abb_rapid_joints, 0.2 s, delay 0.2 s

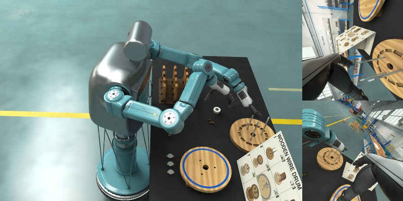R joints 102 20 -62 95 -120 106 -117, 537 -71 1185, 0 0 -100, 100 0 0, 96, tips 15 -12 123, 21 106 124, 4 106 125. L joints 81 14 -60 64 46 -49 -40, 740 70 1063, 72 23 -66, -33 94 -3, 96, tips 15 12 123, 21 -106 124, 4 -106 125. Torso joints 306. Base. Camera 477 -1136 2157, -18 70 -69, 96 28 2
T_ROB_R: MoveAbsJ [102.1,19.6,-62.2,94.8,-120.0,106.2,-116.6], vmax, fine, tool0;
T_ROB_R: g_MoveTo 96.0;
T_ROB_R: Set_thumb [15.0,-11.9,123.1];
T_ROB_R: Set_index [21.2,105.6,124.3];
T_ROB_R: Set_middle [4.0,106.2,125.3];
T_ROB_L: MoveAbsJ [81.3,14.2,-59.5,64.2,45.8,-48.5,-40.5], vmax, fine, tool0;
T_ROB_L: g_MoveTo 96.0;
T_ROB_L: Set_thumb [15.2,12.0,123.1];
T_ROB_L: Set_index [21.2,-105.7,124.2];
T_ROB_L: Set_middle [4.1,-106.2,125.3];
Set_torso [306.0];
Set_base [0.0,0.0,0.0];

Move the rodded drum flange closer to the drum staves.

T_ROB_L: MoveAbsJ [82.5,9.3,-60.7,54.0,49.8,-42.0,-51.1], vmax, fine, tool0;
T_ROB_L: Set_thumb [15.1,11.9,123.1];
Set_base [-0.2,0.1,0.0];
